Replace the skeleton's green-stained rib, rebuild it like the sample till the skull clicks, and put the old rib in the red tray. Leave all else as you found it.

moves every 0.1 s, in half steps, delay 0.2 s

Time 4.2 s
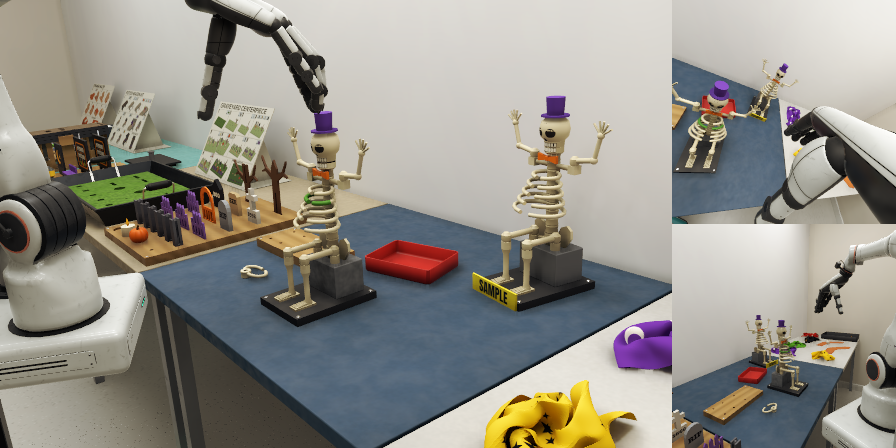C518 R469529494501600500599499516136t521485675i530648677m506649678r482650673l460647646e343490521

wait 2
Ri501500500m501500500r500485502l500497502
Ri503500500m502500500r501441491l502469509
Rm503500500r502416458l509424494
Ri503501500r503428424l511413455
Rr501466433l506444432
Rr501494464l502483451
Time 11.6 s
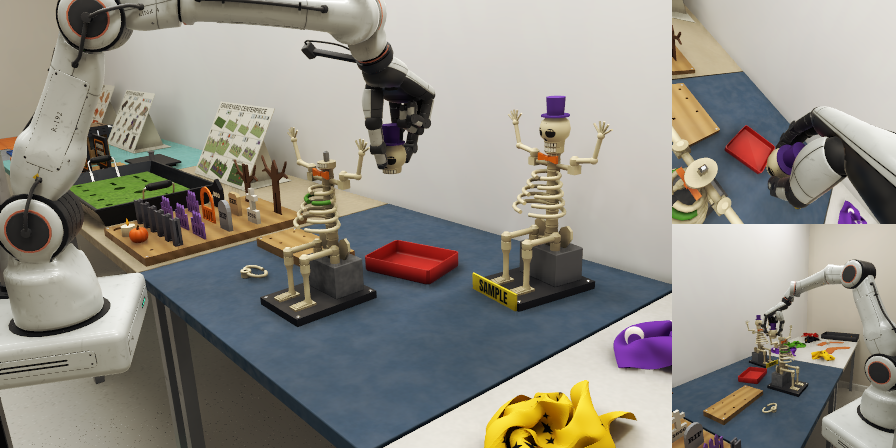C518 R528570549499600499552501585046t522533676i534600678m509600677r486561580l469559572e410497514

R519582447501472499500
R500586450501472499500
R487588455500472500500
R479592464500472500500
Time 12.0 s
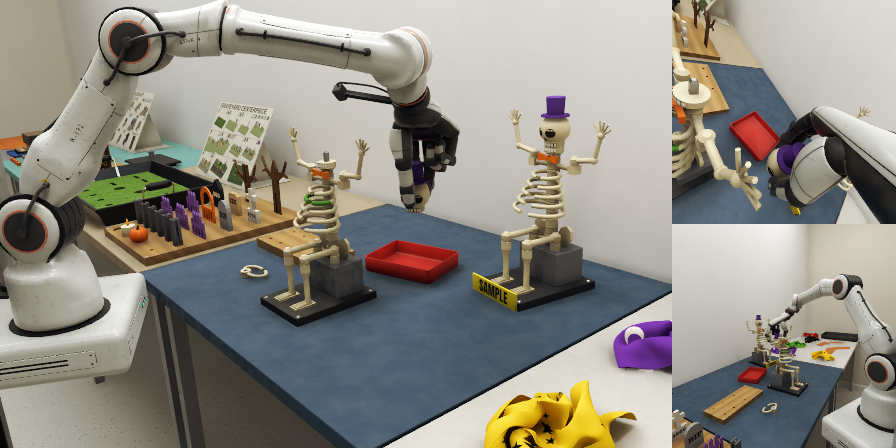C518 R531588538500600500532500595046t522533676i534600678m509600677r486561580l469559572e423506510

R478596474500474500500
R481596479499482501500
R484596485
R488584492
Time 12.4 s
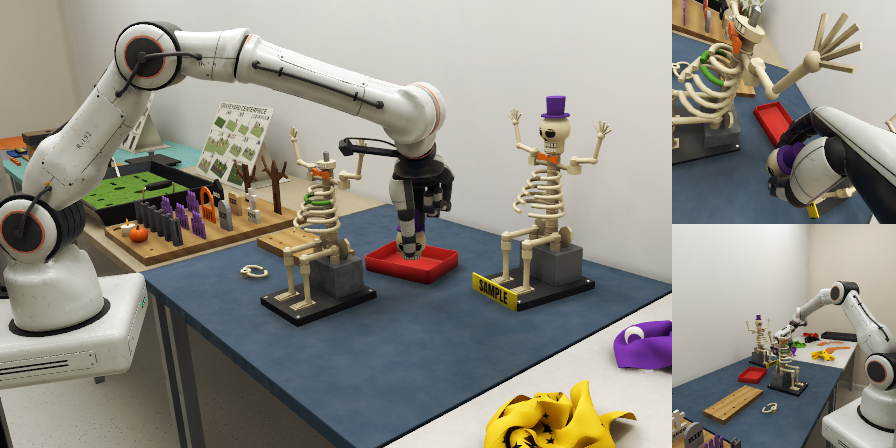C518 R528608533500600500516500599046t522533676i534600678m509600677r486561580l469559572e429511507

R493570496500500500500
R497548500
R499530499
R497512500
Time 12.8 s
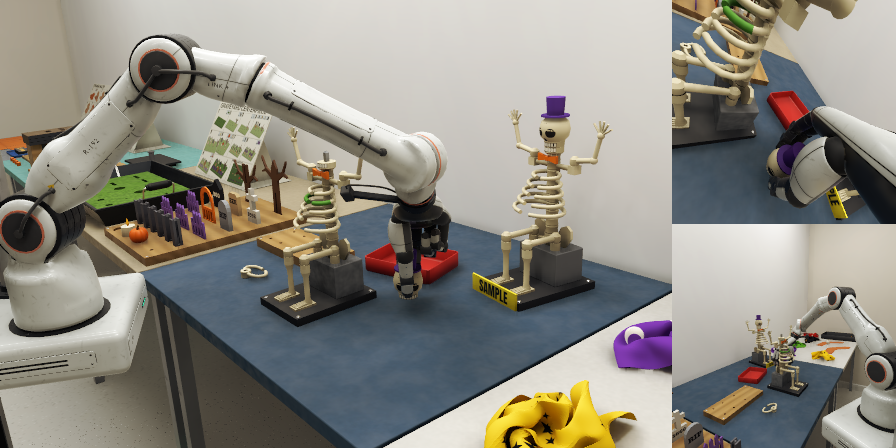C518 R527624532499600500516500599046t522533676i534600678m509600677r486561580l469559572e434516506

R497504500
hold
hold
hold
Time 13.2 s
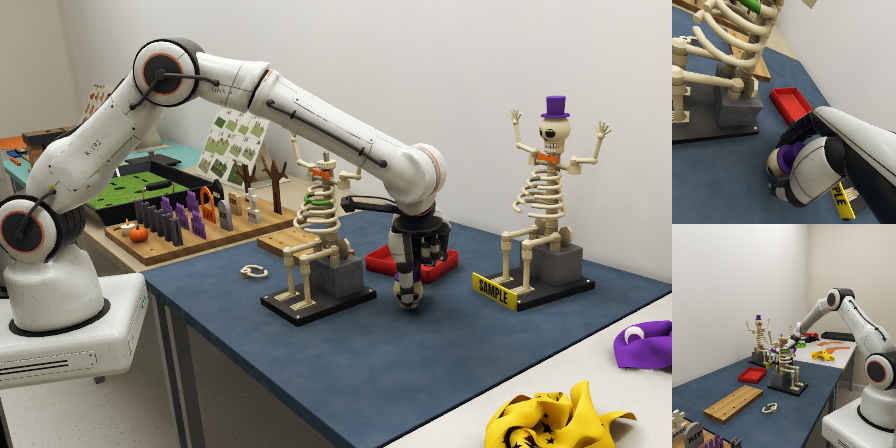C518 R527626532500600500516500599046t522533676i534600678m509600677r486561580l469559572e434516506

R499496499
hold
R497496500
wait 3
R500500500
R500506500
R497508500
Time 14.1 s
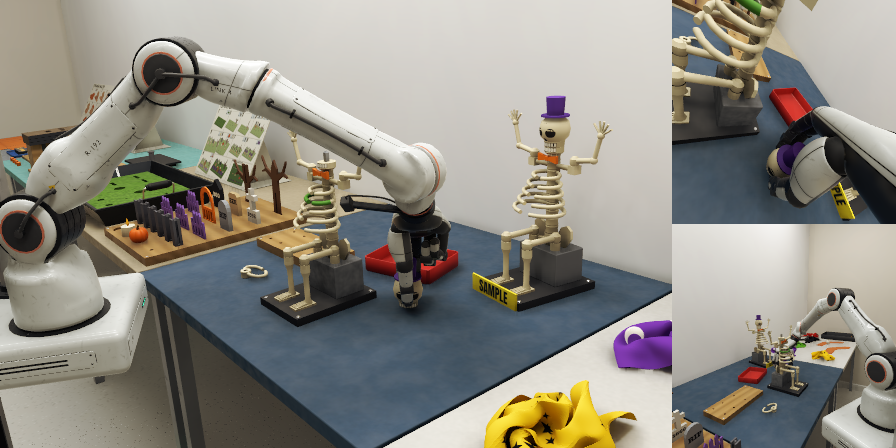C518 R527626532500600500516500599046t522533676i534600678m509600677r486561580l469559572e434516506

R497508500
R499506499
R499506499
R497498500
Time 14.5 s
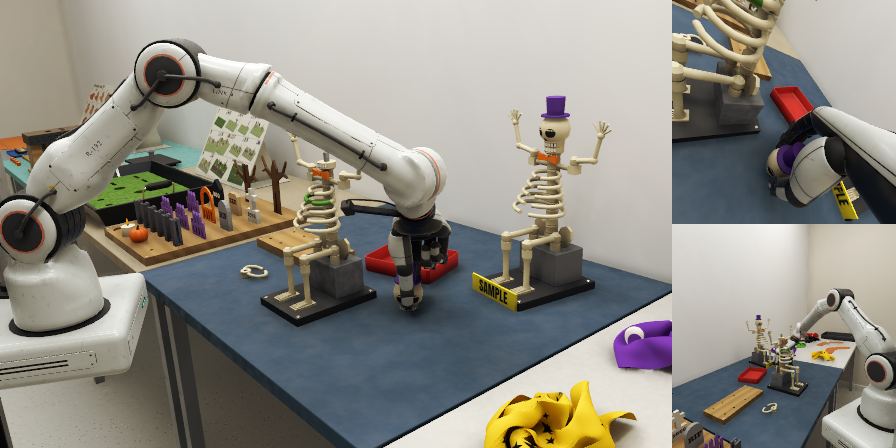C518 R527628532500600500516500599046t522533676i534600678m509600677r486561580l469559572e435517506

hold
hold
hold
hold
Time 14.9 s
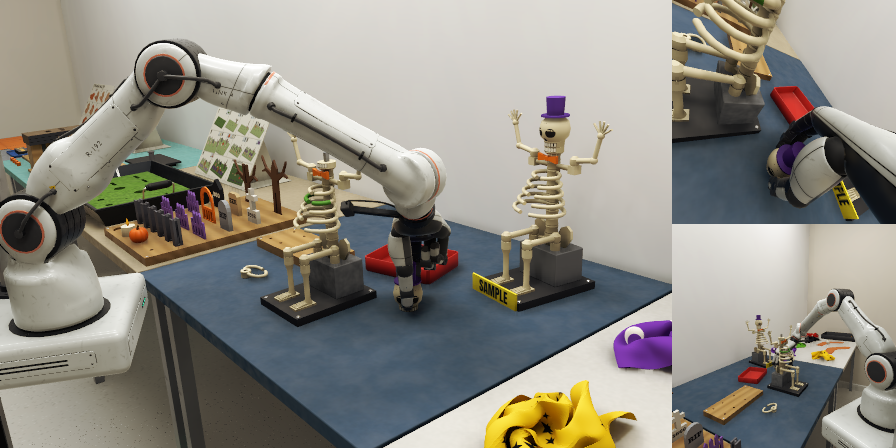C518 R526628532500600500516500599046t522533676i534600678m509600677r486561580l469559572e434517506

hold
Rt501513498i499493499m500494499
R499496499t500501500i500499500m500499500
R500496500t500499500i500501500m500501500
Rt500499500i500502500m500501500
R499498501t500499500i500502500m500502500
R499494501t500498500i500503500m500503500
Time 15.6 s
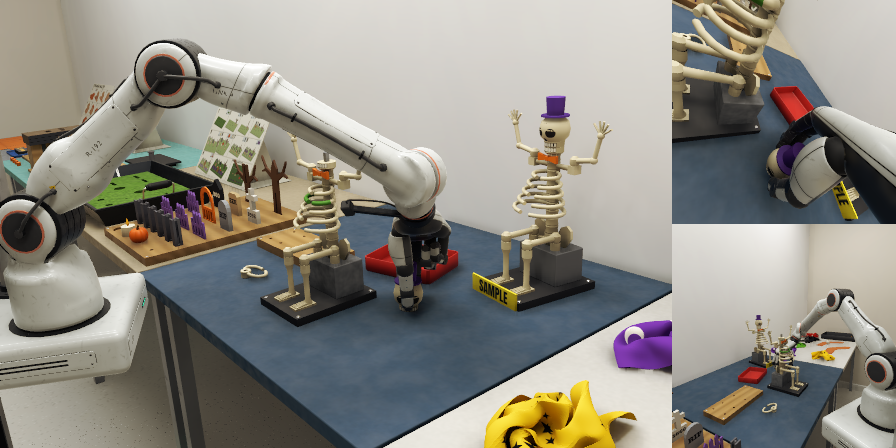C518 R527628532500600500516500599050t522530676i534602678m509601678r486561580l469559572e435517506

R499476501t500494500i500506500m500507500r500499502l501498503
R499454501t500494500r500500505l501496504
R499434499r500498506l501498507
R499426499r500495507l500499504
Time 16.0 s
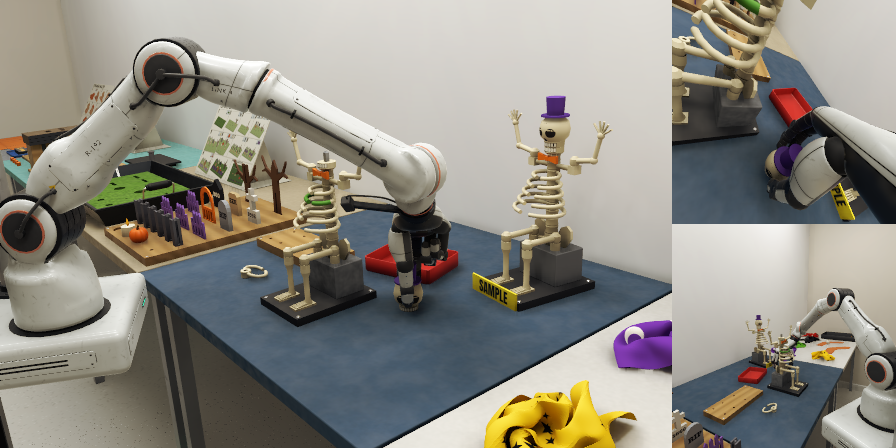C518 R527621532500600500516500599062t521525677i534608678m509608678r486560583l469556576e433515507

R500418500r500496506l500500503
R502412504500502500500r500499507l500500502
R509406517500508500500l501500502
R515400531500516500500r500500503l501500502
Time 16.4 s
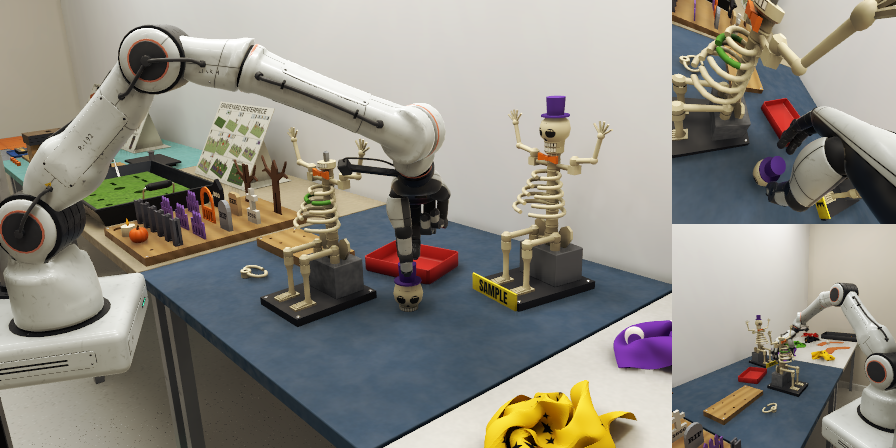C518 R527605533500600500516500599064t521524677i534608678m509609678r486556590l469556580e428510507

R517404543500526500500r500500501l501500502
R518406552500532500500l500500503
R509408558500532500500
R497410562500534500500
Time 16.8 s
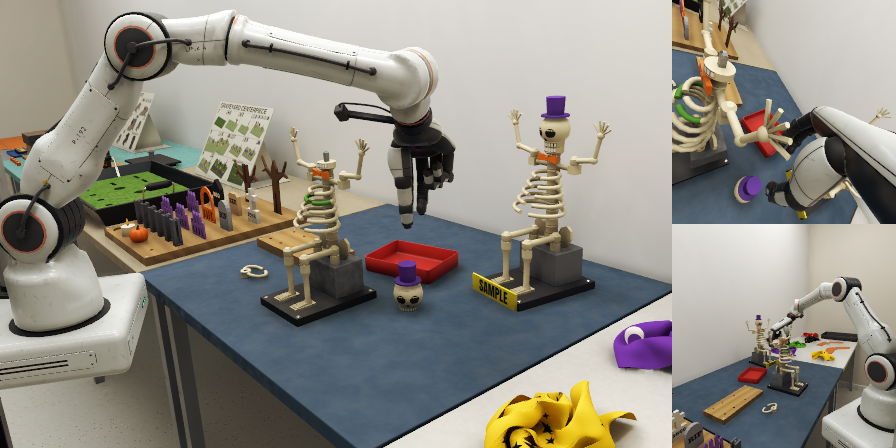C518 R531584542500600500534500594064t521524677i534608678m509609678r486557594l470556583e422505511

R472412556500534497500l501500501
R449416543500534497500
R426424524500534497500
R411436510500532497500
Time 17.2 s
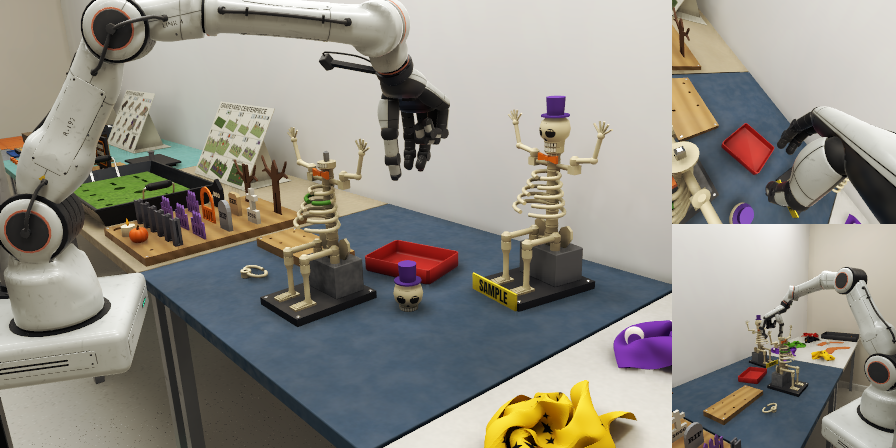C518 R524563554500600500560500580064t521524677i534608678m509609678r486557594l470556584e408496515

R401446501501532499500
R401458492500532500500
R402470491499526501500
R412482492499516501500
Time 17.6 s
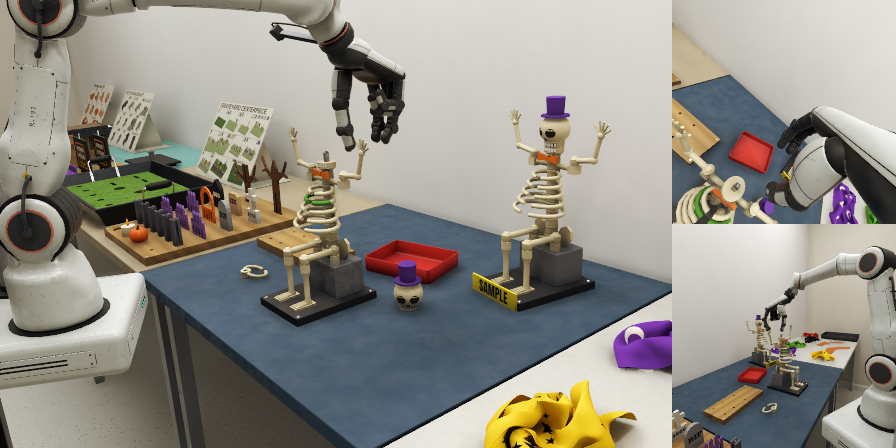C518 R505553555501600501577499564064t521524677i534608678m509609678r486557594l470556584e380487513

R440506494
R469530498
R489550500499500504500
R497556500
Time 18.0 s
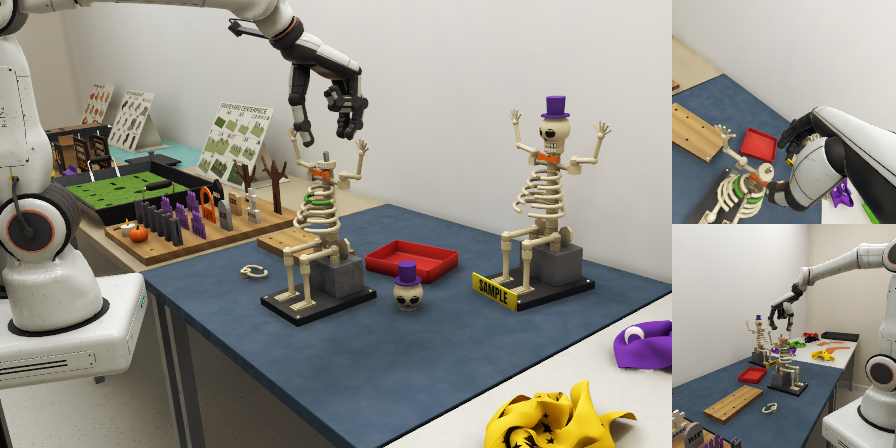C518 R491555554501600500581499558064t521524677i534608678m509609678r486557594l470556584e365486511

R499544499
R499528499
R499512499
hold
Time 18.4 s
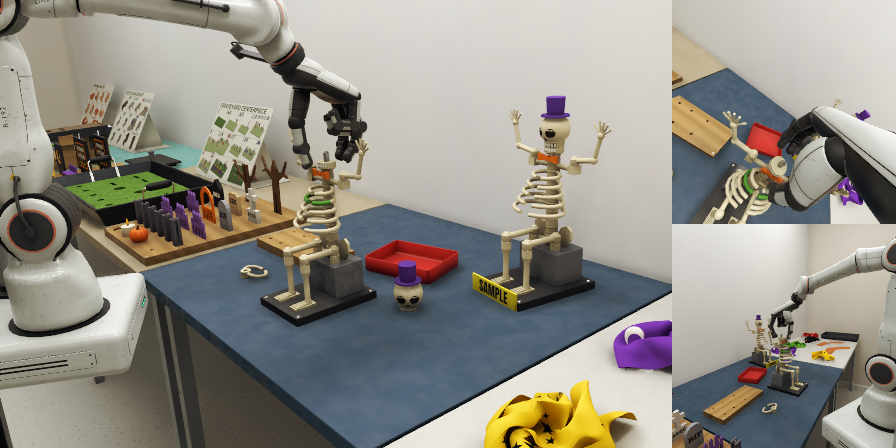C518 R491564554500600500581500558064t521524677i534608678m509609678r486557594l470556584e366486511

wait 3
Rt500506500i499494500m500494500
Rt500511500i499488500m500489500
Rt500512500i500488500m500488500
Rt500511500i500488500m500488500
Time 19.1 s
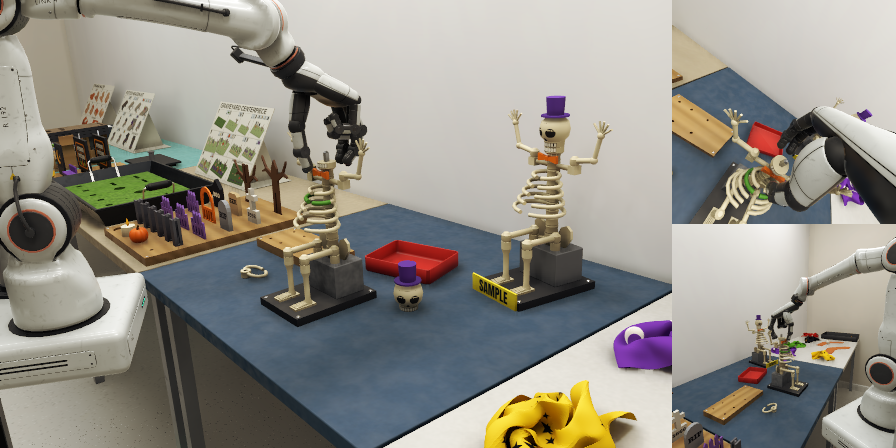C518 R491564554500600500581500558058t522526677i534605678m509606678r486557594l470556584e366486511

Rt500510500i500488500m500488500
Rt500510500i500494500m500495500
Rt500504500i500495500m500495500
Rt500502499i500498499m500499499
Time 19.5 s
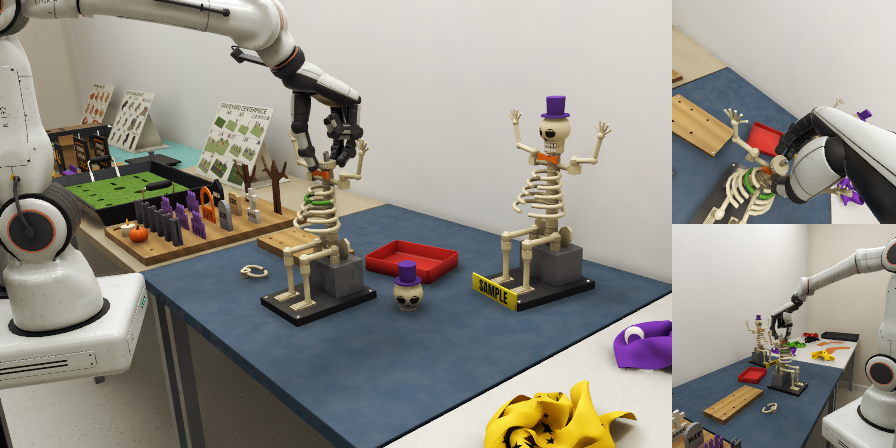C518 R491564554500600500581500558030t522539677i534590679m509591678r486557594l470556584e366486511

Rt500505498i499495498m500496498r500501496l500500497
Rt501510497i499495498m500495497r500500496l501500496
R499490499r500500496
R499476499t501511497i499494498m500494498r500500496l501501496
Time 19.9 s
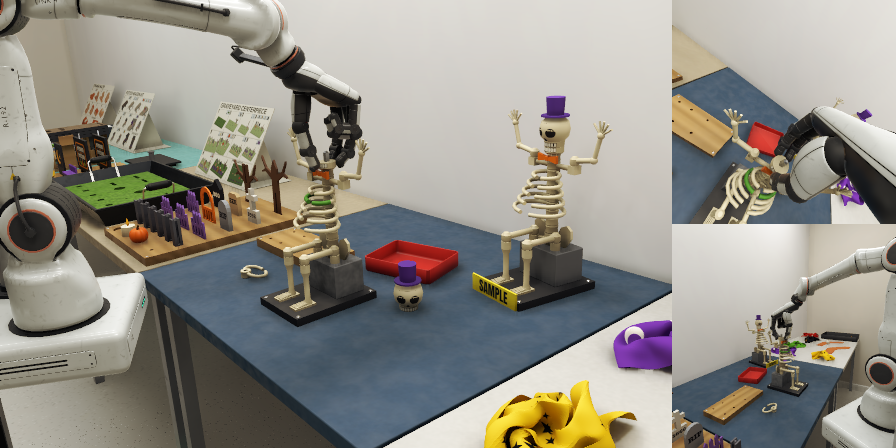C518 R491564554500600500581500558028t521540676i534589678m509590677r486557590l470556581e366486511

R499460499i499494499r500500496
R500450497r500501496l501501497
R492454488r500501496l500501497
R483472468
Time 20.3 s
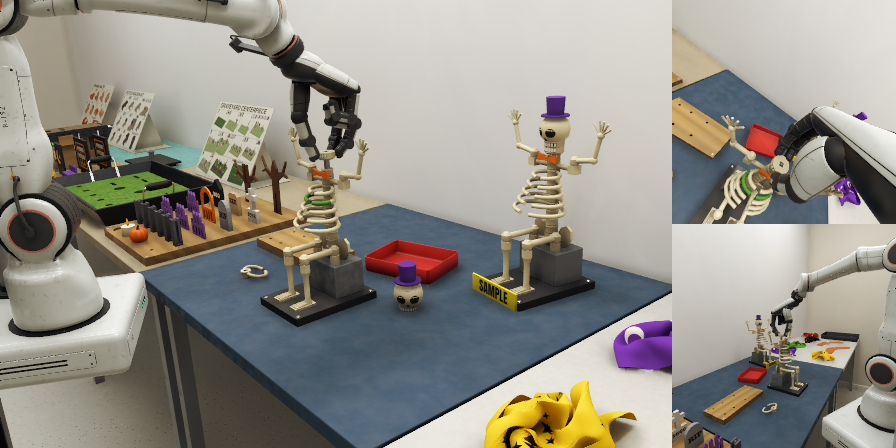C518 R491555554500600500581500558027t521540676i534589678m509590678r486557586l470557578e365486511

R471498446i499494498r499501496l500501497
R463524425
R466548416r499501497l500501497
R471564416
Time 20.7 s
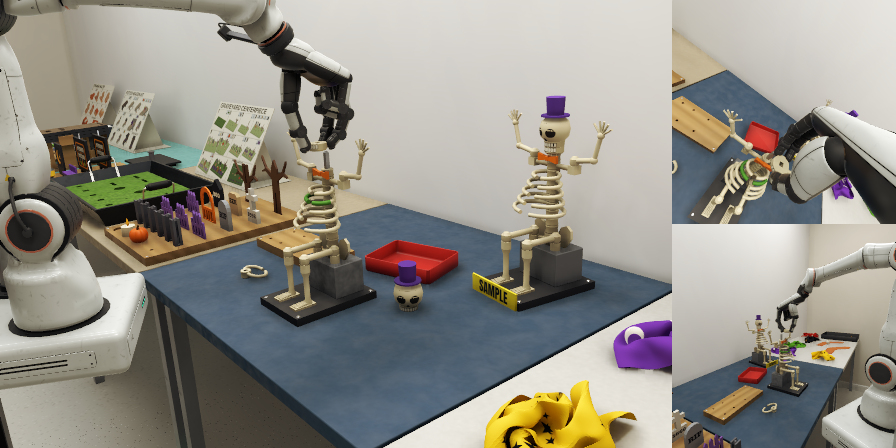C518 R485555543501600500581499558027t521540676i534588678m509590678r486558582l470558574e358486510

R483574424r500502498l500501498
R496582428
R509586435
R519588438
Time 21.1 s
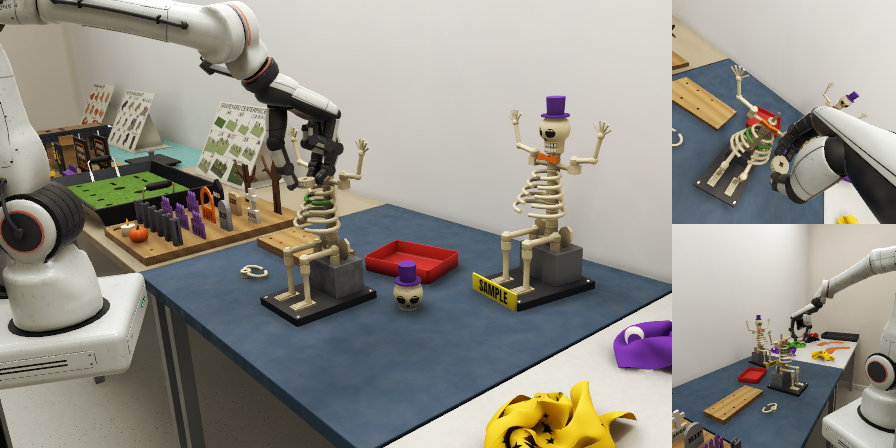C518 R482571526501600501581499558027t521540676i534588678m509589677r486560580l469559572e357487512

R529588445499500501500
R541584453
R549584459
R559580462
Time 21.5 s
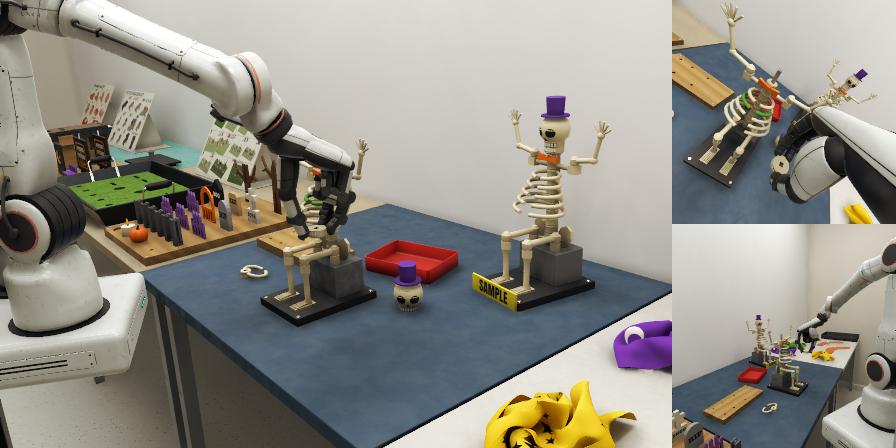C518 R488591514499600501581500558027t521540676i534588678m509589677r486560580l469559572e372486510

R567576466
R572572469
R577568473
R580564476498500496500
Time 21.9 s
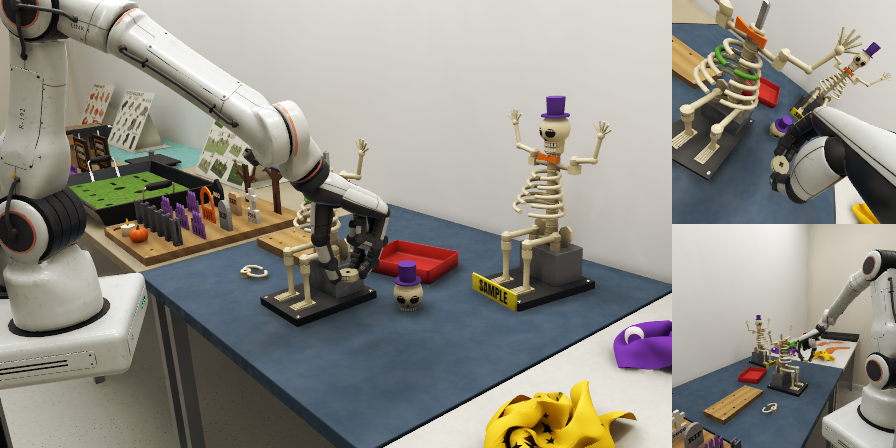C518 R505610505498600500581501558027t521540676i534588678m509589677r486560580l469559572e394490504

R576556480
R566546485
R545542493
R521544498
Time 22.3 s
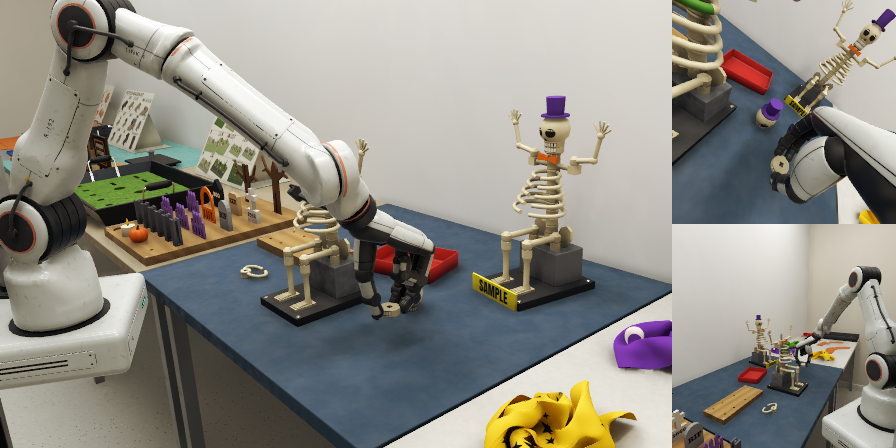C518 R519622501498600500581501558027t521540676i534588678m509589677r486560580l469559572e413500499

R504542501
R500530503t502511498r499501499
R499516501
R499504501
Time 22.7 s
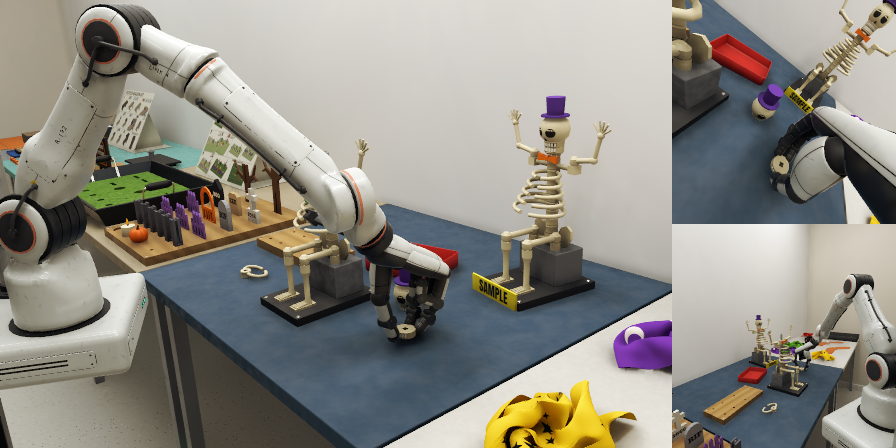C518 R522631500499600500581501558027t521540676i534588678m509589677r486560579l469559572e419504498

hold
hold
Rt501506499i500497500m500498500
R499502501t500501500i500499500m500499500
Rt500499500i500501500m500501500
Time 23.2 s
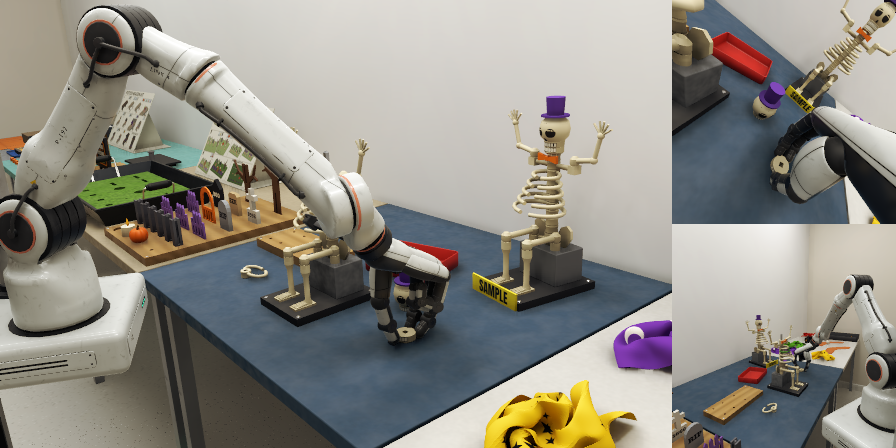C518 R522631500500600500581500558027t522540676i534588678m509589678r485561579l469559572e419504498

R497502500t500499500i500502500m500502500
Rt500498500i500503500m500503500
R497498500t500497500i500504500m500503500
R497480500t500492500i500512500m500509500r500498505l501498505
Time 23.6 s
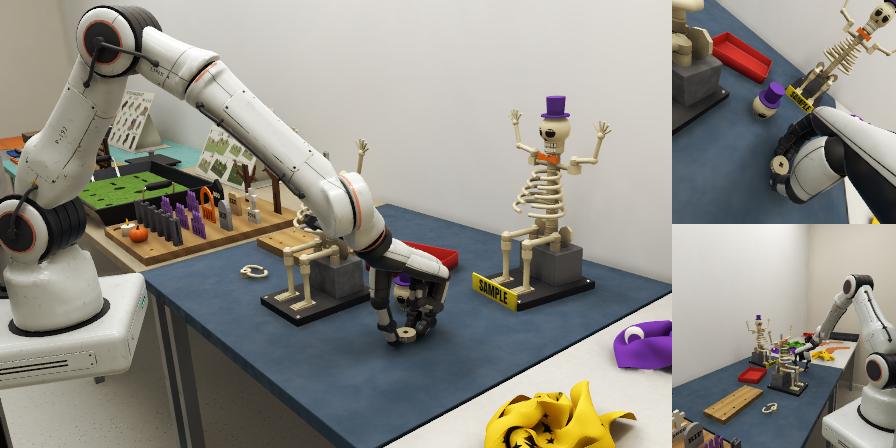C518 R522631500500600500581500558031t521538677i534589678m509591678r485561579l469559572e419504498

R496460502t500492500i499513500l500498505
R485448505t500497500i500507500m500505500r500498510l501497508
R469446507t500502500i500501500r500499507l500499505
R448440515i500498500r500500505l500500504
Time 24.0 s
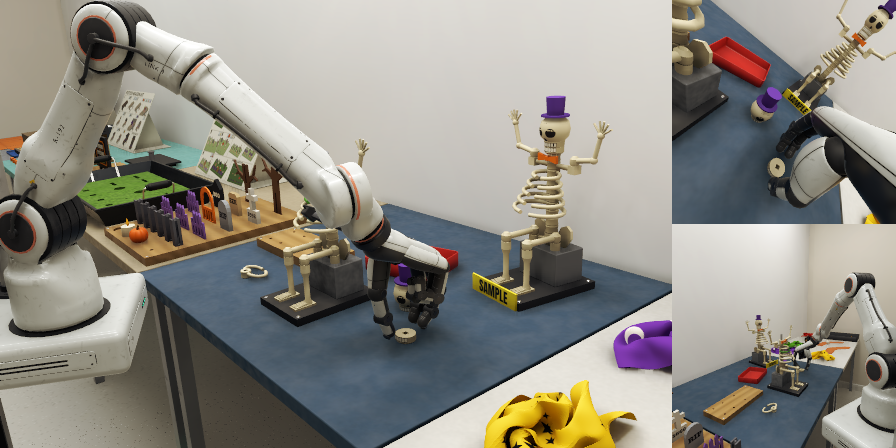C518 R520624501500600500581500558049t521531677i534601678m509600678r485558585l469557577e414500499

R430430520r500500503l501500502
R423426524r500500503l501500502
R426424527l501500502
R430422531r500499502l501500502
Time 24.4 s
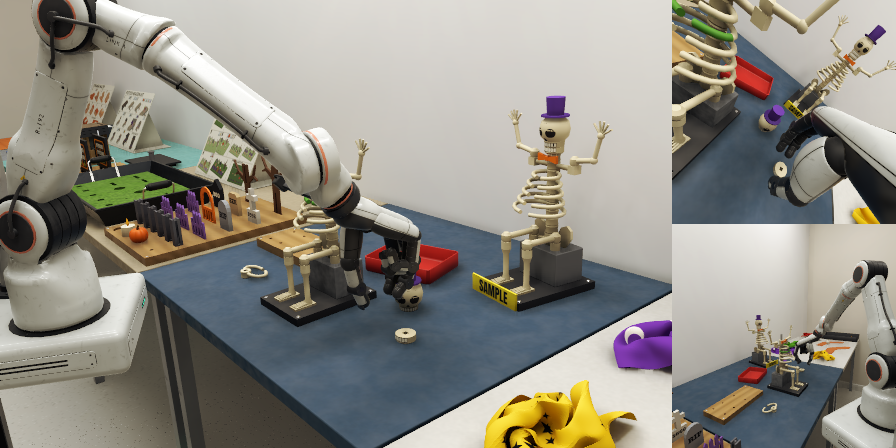C518 R507610505502600500582499558045t521533677i534600678m509599678r486558591l469556582e397491504

R433420534
R438416538r500499501l501499501
R443416540l500499501
R449414546
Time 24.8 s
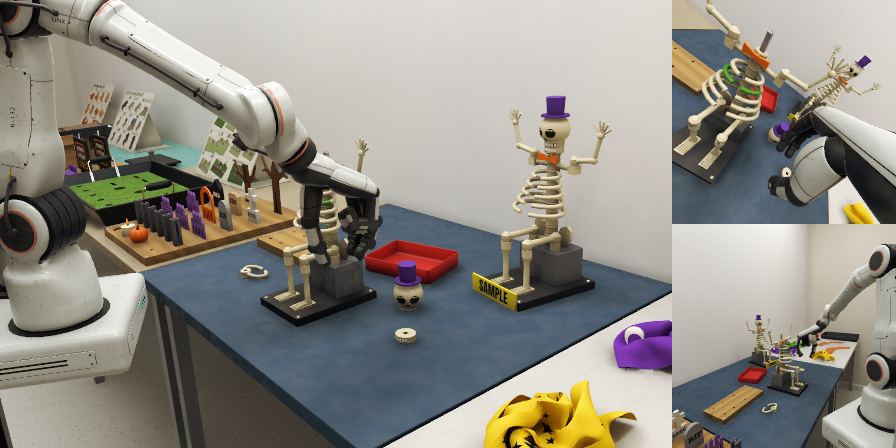C518 R492592512502600500582499558045t521533677i534599678m509599678r486557593l470556584e375486509

R455412548
R465412552
R474410558
R485410563
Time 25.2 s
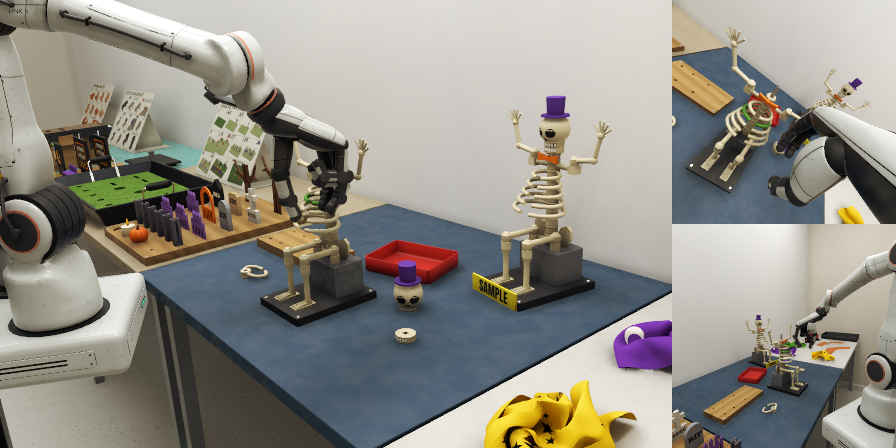C518 R482571525501600500581499558045t521533677i534599678m509599678r486557594l469555584e358486512

R497416568
R511422576
R526436578
R537466575
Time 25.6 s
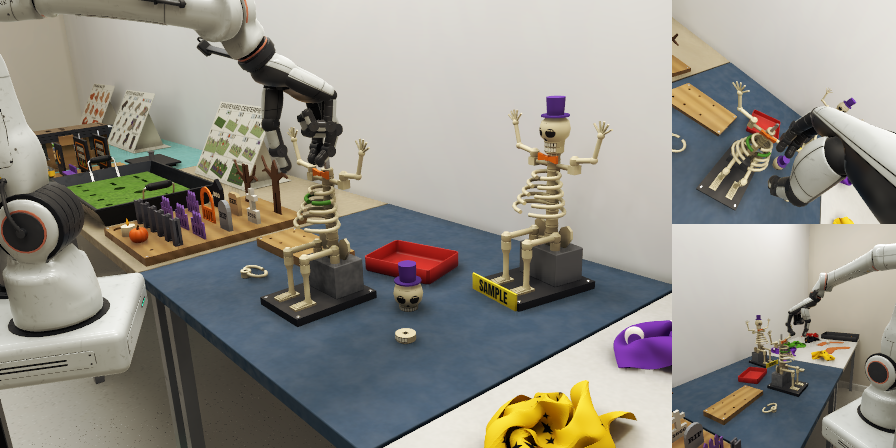C518 R481555538500600499581500558045t521533677i534599678m509599678r486557594l469555584e354487511

R541496565
R530532544
R515560519
R504568504503500497500
